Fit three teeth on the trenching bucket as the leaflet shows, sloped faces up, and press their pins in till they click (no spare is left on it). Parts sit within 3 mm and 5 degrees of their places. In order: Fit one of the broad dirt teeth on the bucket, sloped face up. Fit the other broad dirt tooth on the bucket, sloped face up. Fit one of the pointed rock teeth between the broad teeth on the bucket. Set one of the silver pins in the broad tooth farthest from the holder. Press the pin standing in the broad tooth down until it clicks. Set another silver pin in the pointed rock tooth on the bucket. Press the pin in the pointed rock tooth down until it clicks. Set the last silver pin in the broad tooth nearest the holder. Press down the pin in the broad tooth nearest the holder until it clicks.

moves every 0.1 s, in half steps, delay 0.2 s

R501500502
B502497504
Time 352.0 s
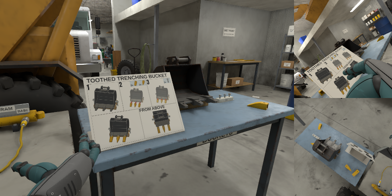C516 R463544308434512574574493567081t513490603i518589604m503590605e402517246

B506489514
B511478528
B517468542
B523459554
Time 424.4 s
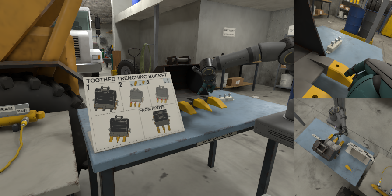C516 R582563485478588542590501544061t513490603i513589604m505537564e642505428

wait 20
R526498541496502495500t500508501i500491501
R550498578493502489500t500514501i500486501
R573498602489496491500t500515501i500484501
R587498599488488495500t500512500i500486500
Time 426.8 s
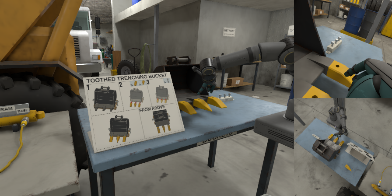C516 R584563489480589541590499544054t513493604i513584605m505537563e643504431

R595498590487480499500t500512500i500486500
R599500583488474503500t500513500i500489500
R591504575493468504500t500511499i500492499m500500499
R578506566499464504500t500499500i500499500e572454520
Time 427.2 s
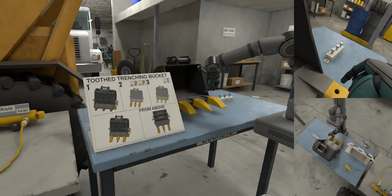C516 R602563508479592532585501553026t513511605i513564605m505537563e652494437

R561506558504462505500t500502500i500499500
R552506554508460508500t500505499i500494499
R545508552509460510500t501522495i502480495m500500498
R545508552509460510500t500502500i500500501m500500501
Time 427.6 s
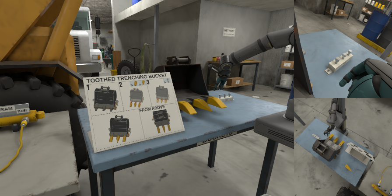C516 R613564518470592527572503569022t513515604i513562605m505537562e665486441

R543508552509460510500t501509499i501493499m500500499
R545508552509458510500t500491502i499511502m500500501
R543510552507458511500i499507501m500500501
R543510552507458511500
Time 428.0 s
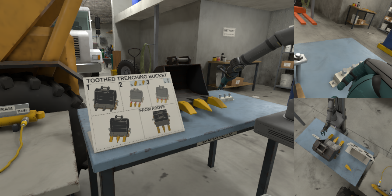C516 R620565527458588522551503586007t513525603i514553604m505537561e676483446

R543510552505460511500
R543508551506460513500e433516491
R543506551504460514500e412524503
R539504552504458514500e415530529
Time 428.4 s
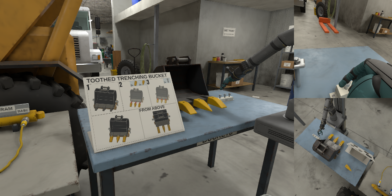C516 R628567536448584513527502596017t513519604i513561605m505536563e675483448

R534506549502458514500
R529508546502458514500
R524508541500458515500
R521508540500458515500
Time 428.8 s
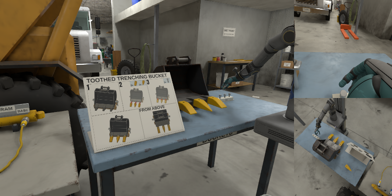C516 R634569545439580500501501600018t513518604i513561605m505536563e662489456

R521508540498458515500
R521508540497456513500
R521508540495456514500
R521508540495458514500
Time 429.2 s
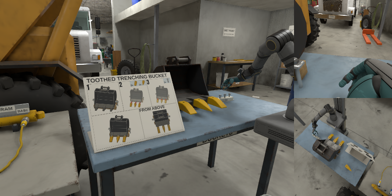C516 R638570551435574483475501597018t513518604i513561605m505536563e658497473

R519508540494458514500
R519508540493460512500
R519508540493460512500
R516510537493462512500
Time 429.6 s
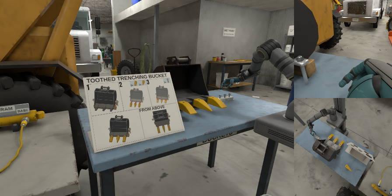C516 R641571558437568462449501586018t513518604i513561605m505536563e662509490

R509520525494468510500
R501528512496476507500
R499522502
R498512501501494502500
